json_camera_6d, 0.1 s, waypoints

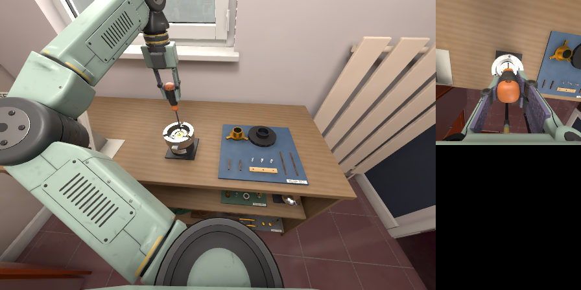R -161 -177 504, 0 67 74, 100 -4 3, 31. Base. Camera 521, 0 -67 -74
{"arm": {"position": [-0.161, -0.177, 0.504], "rotation": [-0.053, -0.744, 0.667, 0.999, -0.041, 0.034], "gripper": 0.031}, "base": [0.000, 0.000, 0.000]}

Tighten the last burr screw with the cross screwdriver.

{"arm": {"position": [-0.162, -0.176, 0.505], "rotation": [0.453, -0.663, 0.596, 0.891, 0.341, -0.299], "gripper": 0.021}, "base": [0.000, 0.000, 0.000]}
